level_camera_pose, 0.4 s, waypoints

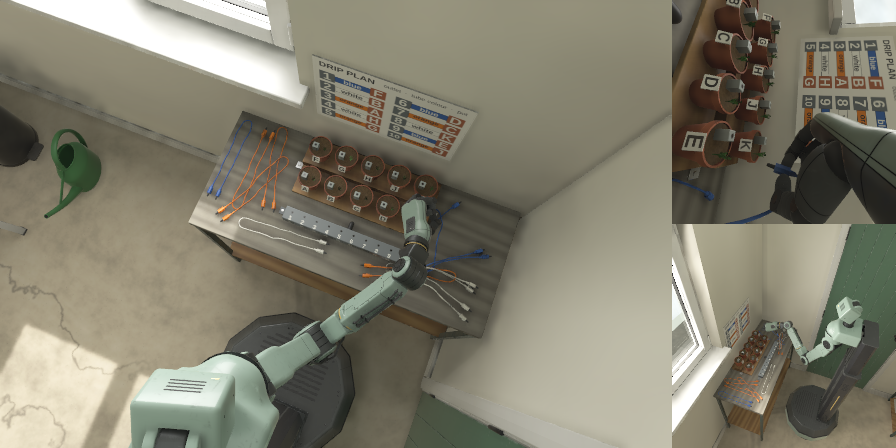R 274 1338 382, 69 58 43, -43 -15 89, 1, tips 22 40 129, 25 68 130, 8 54 76, -13 52 67. Base. Camera 1519, 0 97 24, 100 0 0
R568835346569558543457485589001t500500500i500500500m500500500r500500500 B500500500

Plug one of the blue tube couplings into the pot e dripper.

R560841348579537548453489587000t501509496i501492496
